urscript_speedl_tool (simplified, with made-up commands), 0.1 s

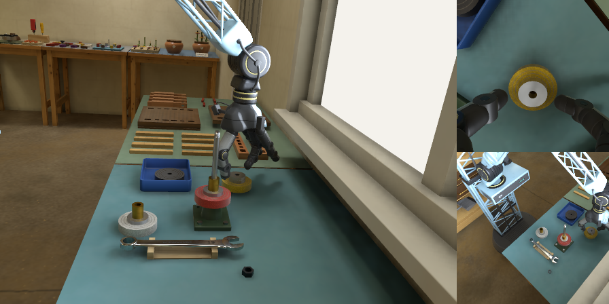R 55 378 924, 0 100 0, 69 1 73, 63, tips 0 -47 173, 30 124 158, 0 39 170, -30 123 158. Camera 441, 3 34 94, 100 -8 0

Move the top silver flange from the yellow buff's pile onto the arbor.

speedl(in_tool([0.003, -0.001, 0.037, 0.00, 0.00, 0.00]), a=5)
rq_move(166)
set_thumb([0.000, 0.015, -0.022])
set_index([0.000, 0.000, 0.000])
set_middle([0.000, -0.010, -0.015])
set_ring([0.000, 0.000, 0.000])
